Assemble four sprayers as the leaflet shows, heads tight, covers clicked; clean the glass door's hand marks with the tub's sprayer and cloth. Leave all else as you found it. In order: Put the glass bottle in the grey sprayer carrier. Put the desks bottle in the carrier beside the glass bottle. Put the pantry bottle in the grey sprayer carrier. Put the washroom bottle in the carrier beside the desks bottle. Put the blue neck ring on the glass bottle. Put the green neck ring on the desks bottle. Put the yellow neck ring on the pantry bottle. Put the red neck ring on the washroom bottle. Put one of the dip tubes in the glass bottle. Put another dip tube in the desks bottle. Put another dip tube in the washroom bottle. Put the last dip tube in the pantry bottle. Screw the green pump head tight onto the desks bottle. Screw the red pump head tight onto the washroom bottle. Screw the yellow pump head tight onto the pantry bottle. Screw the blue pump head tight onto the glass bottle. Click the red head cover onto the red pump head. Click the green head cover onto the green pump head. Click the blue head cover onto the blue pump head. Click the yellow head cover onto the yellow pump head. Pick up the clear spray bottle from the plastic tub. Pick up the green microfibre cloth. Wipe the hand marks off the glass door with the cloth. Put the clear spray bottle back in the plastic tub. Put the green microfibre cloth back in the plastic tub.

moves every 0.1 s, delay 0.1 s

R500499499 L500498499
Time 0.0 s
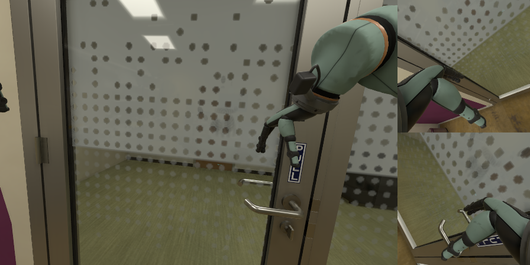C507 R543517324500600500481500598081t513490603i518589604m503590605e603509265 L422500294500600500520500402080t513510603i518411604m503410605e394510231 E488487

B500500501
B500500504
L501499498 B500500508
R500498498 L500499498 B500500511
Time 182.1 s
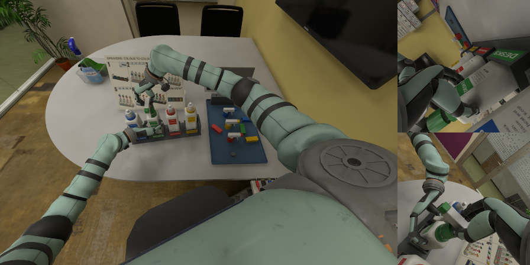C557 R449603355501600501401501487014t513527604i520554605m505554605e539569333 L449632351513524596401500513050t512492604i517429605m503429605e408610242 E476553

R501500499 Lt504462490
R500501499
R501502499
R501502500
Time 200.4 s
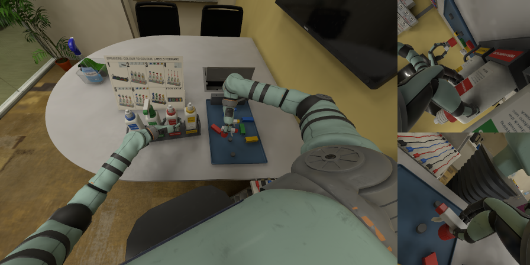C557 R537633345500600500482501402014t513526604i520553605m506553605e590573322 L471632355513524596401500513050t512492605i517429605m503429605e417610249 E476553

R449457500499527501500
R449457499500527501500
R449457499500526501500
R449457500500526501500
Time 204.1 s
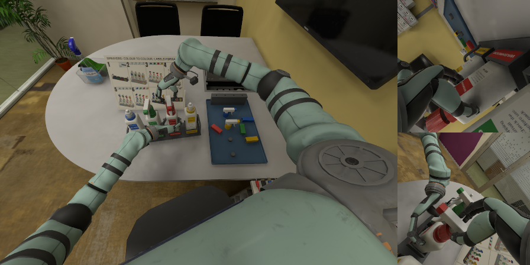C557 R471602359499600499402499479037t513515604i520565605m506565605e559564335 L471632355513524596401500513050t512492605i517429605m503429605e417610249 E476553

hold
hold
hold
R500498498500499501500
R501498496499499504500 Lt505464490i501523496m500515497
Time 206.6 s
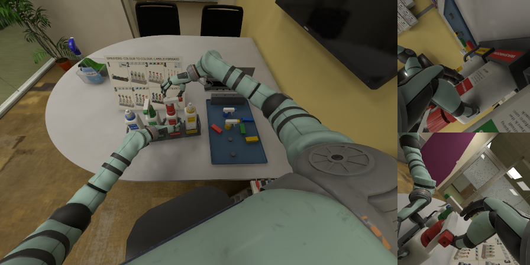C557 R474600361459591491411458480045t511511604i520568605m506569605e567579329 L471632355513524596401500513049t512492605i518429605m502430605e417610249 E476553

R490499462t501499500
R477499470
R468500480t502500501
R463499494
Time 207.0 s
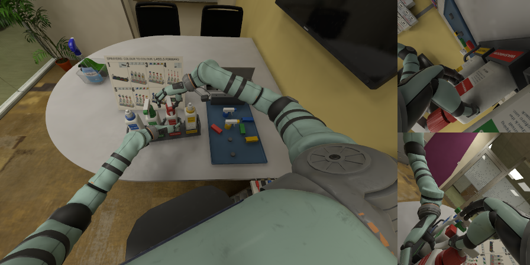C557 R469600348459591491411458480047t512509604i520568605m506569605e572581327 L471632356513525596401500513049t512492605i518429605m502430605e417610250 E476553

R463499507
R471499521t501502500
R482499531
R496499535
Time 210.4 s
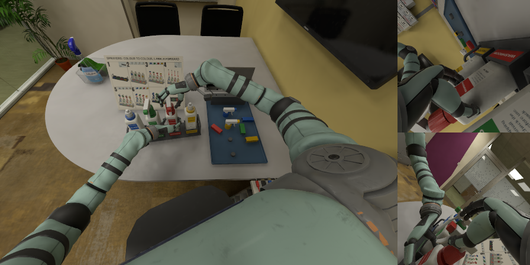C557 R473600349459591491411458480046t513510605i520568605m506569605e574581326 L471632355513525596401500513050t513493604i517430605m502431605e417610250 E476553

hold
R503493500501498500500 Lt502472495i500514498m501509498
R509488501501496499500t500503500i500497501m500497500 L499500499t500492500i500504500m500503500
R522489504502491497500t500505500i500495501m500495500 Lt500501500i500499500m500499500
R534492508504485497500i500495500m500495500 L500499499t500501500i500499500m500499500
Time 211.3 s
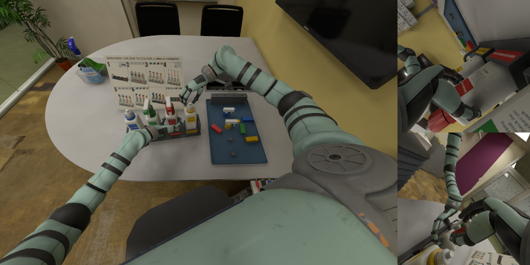C557 R496601354470594487423468445033t513516605i520561605m506563605e578575327 L471632355513525596401500513058t512497604i517426605m502427606e417610249 E476553

R545533509506475494500t501513497i500493499m499493499 L501498487t500509500i501489500m501488500
R545534509507475493500t499495501i500503500m500502501 L504498477t500504501i501493500m501494500
R544533509508475493500i500503501 L508497472i501500500
R544532508508475493500 L513497473t500498500i500503500
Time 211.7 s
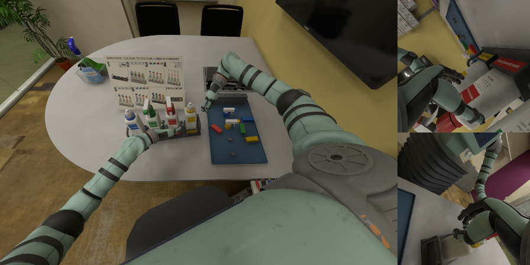C557 R516616359482598488447480418022t513524603i520558604m505559604e577574328 L472632348512525596401500513078t513506604i518415605m503417605e413611245 E476553

R544533508507475493500 L526499484t500498500m500501500
R544533509507476493500 L539498497
R544532509507476494500 L545498505
R540530508506478494500 L542498509
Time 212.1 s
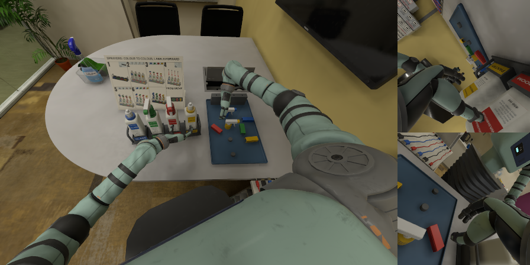C557 R536631364494600494480493402030t512518604i520561605m506561605e575576328 L486632344513525596401500513073t513504605i518418605m503418605e417613243 E476553

R530522505505483495500 L527498514
R518513502504489496500 L510498518e509490522
R508505500 L499498521e501485525
R502500499501498499500 L496499522
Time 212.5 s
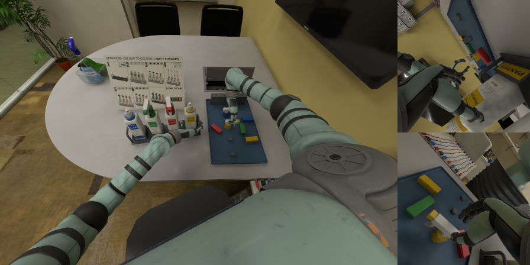C557 R547641366500600499501499400031t512518604i520561605m506561605e573579327 L495632352513525596401500513073t513504605i518418605m503418605e427613251 E476553

L495498518
L497498512t500497500i500502500m500502500
L498498505t500492500i500508500m500508500
L499498500t500488500i500511500m500512500
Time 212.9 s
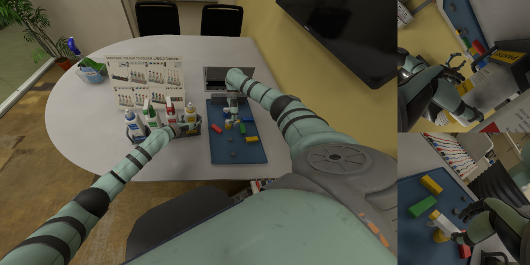C557 R548641366500600500503500400031t512518604i520561605m506561605e574580326 L494632359513525596401500513072t513503605i518418605m503418605e428607259 E476553

Lt500489500i500511500m500512500
Lt500497500i500502500m500512500
Lt500493500i500503500m500500499
Lt501478499i500512500m500503499
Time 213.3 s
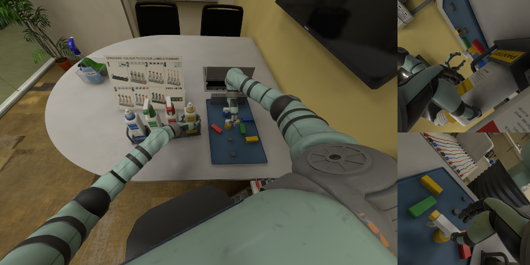C557 R548641367500600500503500400031t512518604i520561605m506561605e574580327 L494632359513525596401500513057t513498605i518427605m503429606e428607259 E476553

Lt502463494i500521498m501507498
Lt502462492i499523497m501511498
Lt503463491i499525496m500514498
Lt503464490i499526495m500515497
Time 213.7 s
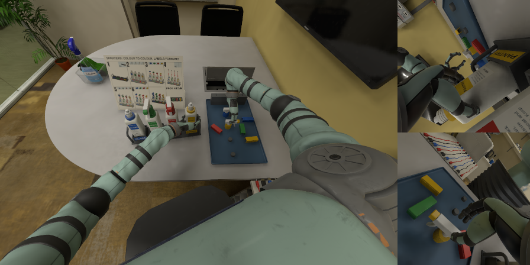C557 R548641367500600500503500400031t512518604i520561605m506561605e574580327 L494632359513525596401500513051t512492605i518428606m504428605e428607259 E476553

hold
L500498498
hold
L500499498
hold
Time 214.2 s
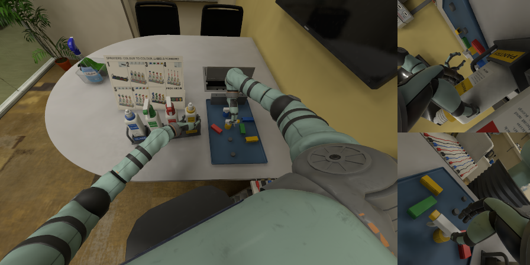C557 R548641366500600500503500400031t512518604i520561605m506561605e574580327 L494632359513525596401500513050t512492605i517429605m503429605e428607259 E476553

L499500498
hold
hold
R500505499
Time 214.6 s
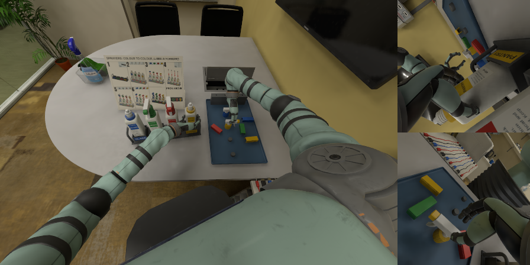C557 R548641367500600500503500400031t512518604i520561605m506561605e574580327 L494632359513525596401500513050t512492605i517429605m503429605e429608259 E476553

R500511499
R499512498 Lt505463490i500524496m500512498
R499511498t500503500i500497500m500498500 L500499498
R500506498t500509500i500491500m500492500
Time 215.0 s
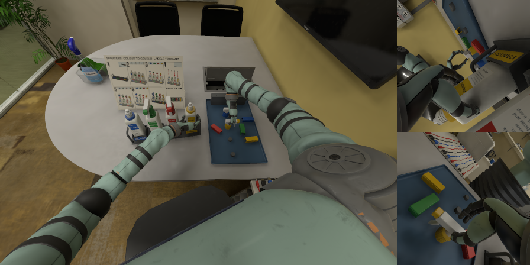C557 R548645367500600499502499400031t512518604i520561605m506561605e571582326 L494632359513525596401500513050t512492605i517429605m503429605e429608259 E476553

Rt500512500i500488500m500489500
Ri500494500m500489500
R500498499t500503500i500495500m500495500
Rt501503499i500497499m500500499
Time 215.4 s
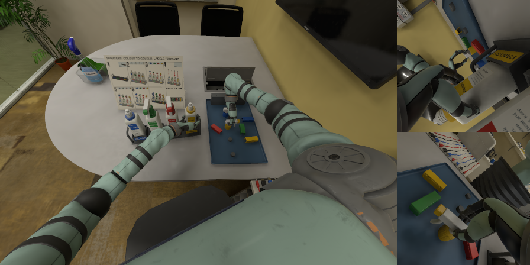C557 R548647366500600500503500400015t512525605i520552606m506553606e570583326 L494632359513525596401500513050t512492605i517429605m502429605e429608259 E476553

Rt501507497i499495498m499499498
Rt501512496i499495498m499497498
R499497498i499495498
R497490498500502500500m500495499
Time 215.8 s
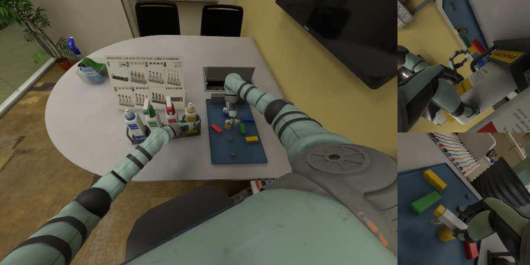C557 R548647367500600500503500400014t512525604i520551605m505553605e570583326 L494632359513525596401500513050t512492605i517429605m502429605e429607259 E476553

R493481498500505500500i499494498
R484470498500512500500m500495498
R476460497500519500500
R468455496500525500500
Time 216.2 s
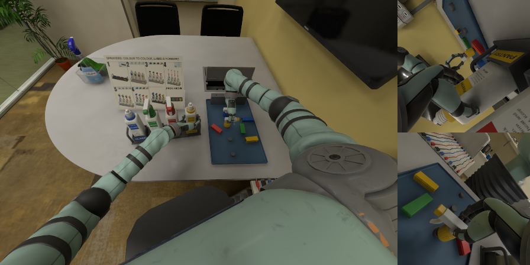C557 R544640366500600500493500400014t512526604i520552605m505553605e574579327 L494632359513525596401500513050t512492605i517429605m502429605e429608259 E476553

R463454496500530500500
R461454496500531501500
R461454496499531501500
R461453496499532501500
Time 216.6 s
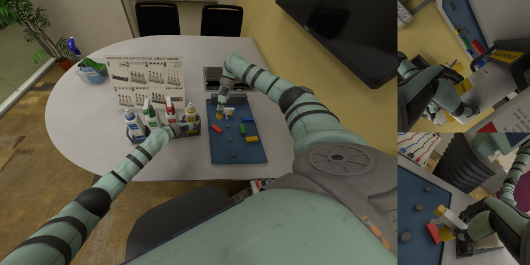C557 R531623365501600501458501409014t512526604i520552605m505553605e579571328 L494632359513525596401500513050t512492605i517429605m502429605e429608259 E476553

R460454496500532501500
R460456496500531501500
R459459496500531501500
R458470496500529501500
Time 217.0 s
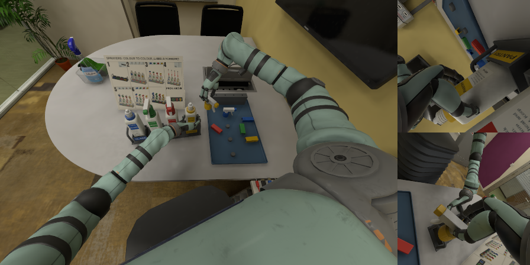C557 R512601364501600500417501444014t512526604i520552605m505553605e581565329 L494632359513525596401500513050t512492605i517429605m502429605e429608259 E476553

R459483496500525502500
R470494497500518502500
R481500498501511501500
R491501499
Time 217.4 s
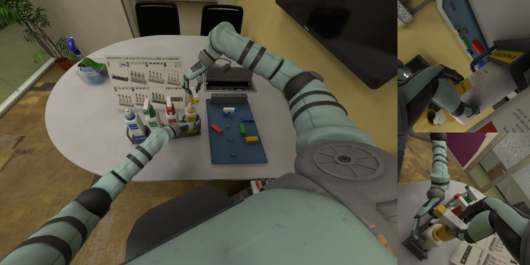C557 R496593362501600499402501478014t512526604i520552605m505553605e577562331 L494632359513525596401500513050t512492605i517429605m502429605e429608259 E476553

R497499499
hold
hold
R500499499499504502500
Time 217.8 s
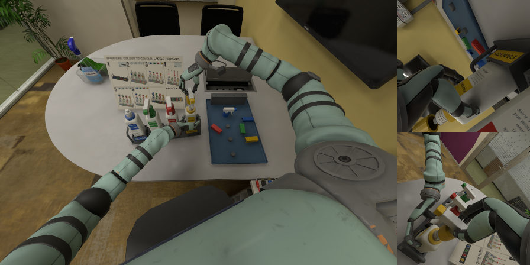C557 R493594362500600500402500482014t512526604i520552605m505553605e576562332 L494632359513525596401500513050t512492605i517429605m502429605e429607259 E476553

R500501499498506503500
R500506499498505503500
R500510499498504502500
R500511499
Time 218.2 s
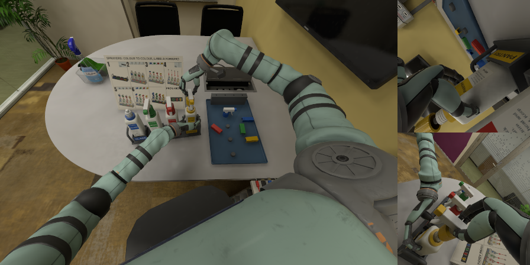C557 R493596363496600497401496489014t512526604i520552605m505553605e578564331 L494632359513525596401500513050t512492605i517429605m502429605e429607259 E476553

R500510498 Lt506463491m501512499
R500508498
R499505499
R499502499
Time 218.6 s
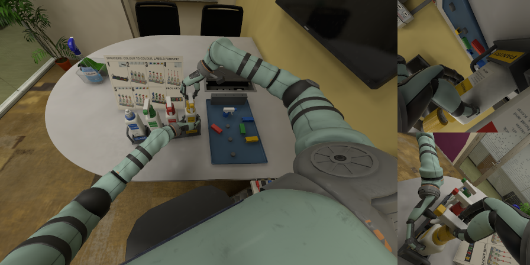C557 R494600362496600497401496490014t512526604i520552605m505553605e579567330 L494632359513525596401500513050t512492605i517429605m503430605e429607259 E476553

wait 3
Rt501505499i500497499m500498499
Rt500501500i500499500m500499500
Rt500499500i500501500m500501500
Rt500498500i500502500m500502500
Rt500498500i500503500m500503500
Rt500497500i500503500m500503500
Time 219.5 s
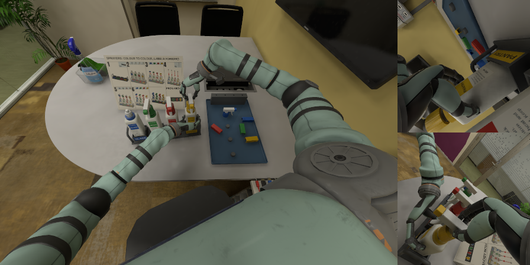C557 R493601363496600497401496490018t512524604i520553606m505554605e578568330 L494632359513525596401500513050t512492605i517430605m503430605e429607259 E476553

Rt500492500i500509500m500508500
Rt501487500i500514500m500513500
hold
hold
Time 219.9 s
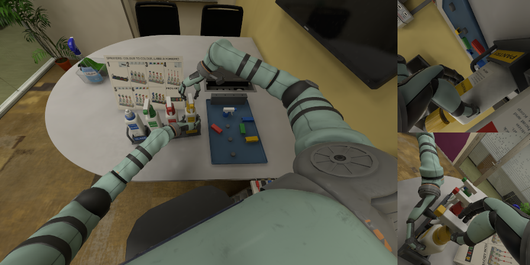C557 R493601363496600497401496490036t512515605i520564606m505564605e578568330 L494632359513525596401500513050t512492605i517430605m503430605e429607259 E476553

Rt500497500
hold
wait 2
R500498497500500502500
R502498495500500505500
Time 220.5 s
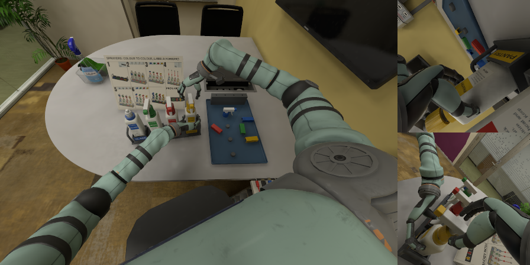C557 R494601363496600497401496490046t513510605i520568606m506569605e578568330 L494632359513525596401500513050t512492605i517430605m503430605e429607259 E476553

R504497491500500511500
R506495486499500519500
R508495484499500522500
R508496485499501520500
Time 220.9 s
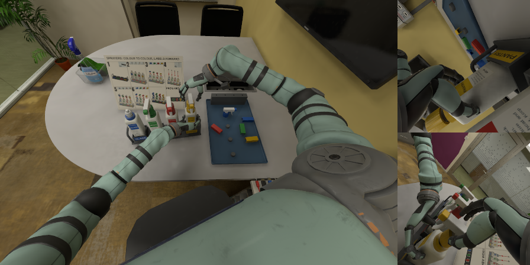C557 R495600359479598496403478490046t513510605i520569606m505569605e586573325 L494632359513525596401500513050t512492605i517430605m503430605e429607259 E476553

R496497485500501514500
R478498483500500507500
R466499488
R462499500
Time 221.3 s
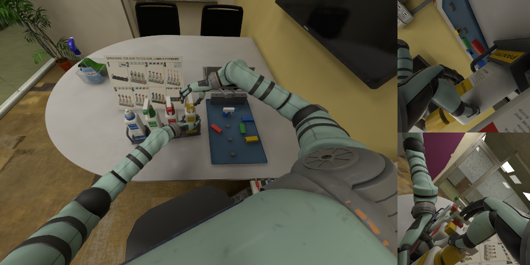C557 R491599352458591496410458491046t512510605i520569606m505569605e589581319 L493632360513525596401500513050t512493605i517430605m503430605e428607259 E476553

R467499514
R475498526
R488499533
R502499536
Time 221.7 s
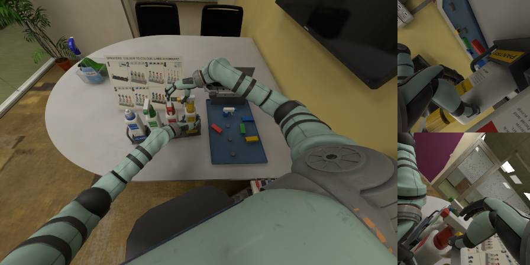C557 R478599358458591495410458491047t513509605i520569606m505569605e576582325 L494632360513525596401500513050t513493605i517430605m503430605e429607259 E476553

R516498532t499501500
R528499523
R535499510
R537499496
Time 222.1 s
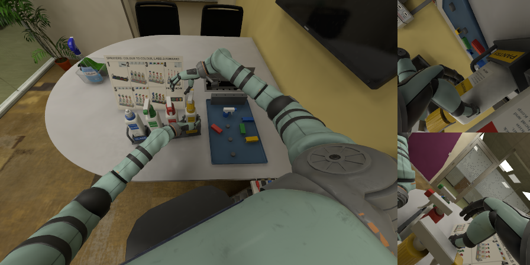C557 R484600372458591495410458491045t513511605i520569606m505569605e573580327 L494632359513525596401500513050t512493605i517430605m503430605e429607259 E476553

R532498482t499498500
R523499471
R510499464t500498499
R496499462
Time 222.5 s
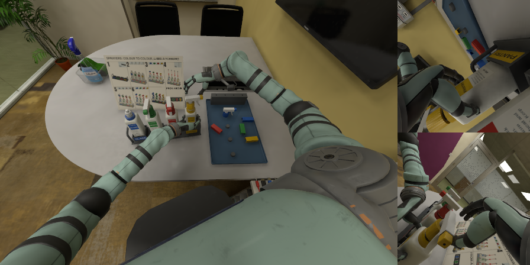C557 R496600368458591496410458491045t512511605i520569606m505569605e586581321 L494632359513525596401500513050t512493605i517430605m503430605e429607259 E476553

R483499466
R471499474t502500500
R464499488
R462499502
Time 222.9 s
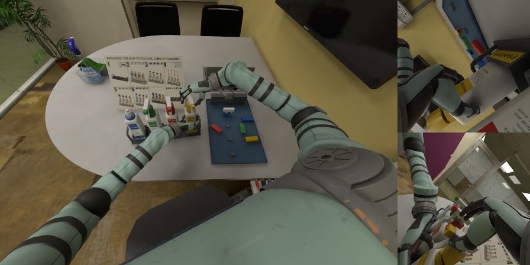C557 R491600352458591496410458491047t511509604i520569606m505569605e589582318 L494632360513524596401500513050t513493605i517430605m503430605e428608259 E476553

R467499515
R477499527t501502501
R490499533
R503499535
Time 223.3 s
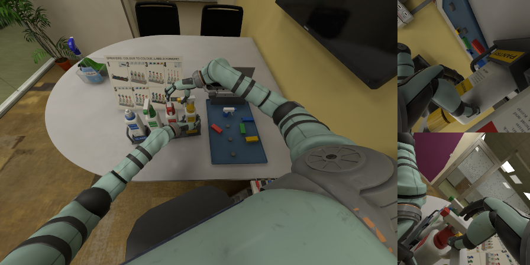C557 R478600359458591495410458491047t514509604i520569606m505569605e575583325 L494632360513525596401500513050t513493605i517430605m503430605e429607259 E476553

R517499531t499501500
R529498522t498500500
R536498509
R537499495t498499500
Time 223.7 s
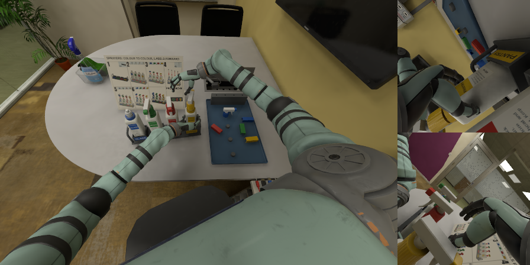C557 R484600372458591495410458491044t514512605i520569606m505569605e573581326 L494632359513525596401500513050t512493605i517430605m503430605e429607259 E476553

R531499481
R522499470t499498500
R509499464
R494500462
